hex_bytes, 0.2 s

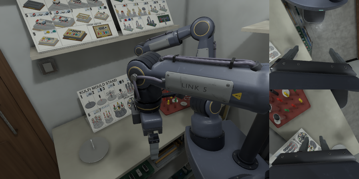R 22 443 794, 1 100 -1, -2 -1 -100, 37. L 15 351 296, 0 100 0, 11 0 -99, 110. Base. Camera 727, -4 51 86, 100 9 0

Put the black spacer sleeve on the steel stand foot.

8DA5B096A8058018A5AC8800800800800800800000800800800
